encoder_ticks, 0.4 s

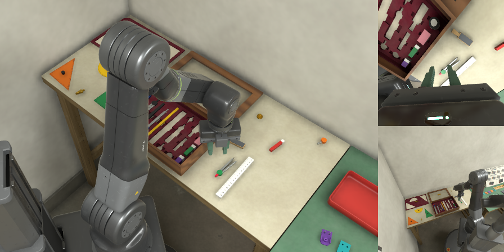R joints -39 25 109 0 46 -43, 380 174 71, 0 0 -100, 99 -15 0, 32. Torso joints 370. Base. Camera 109 -518 1148, 16 59 -79, 97 -25 0
1609,2330,3292,2052,2570,1561,32,370,0,0,2048

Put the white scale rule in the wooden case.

1706,2371,3286,2047,2536,1840,32,370,0,0,2048
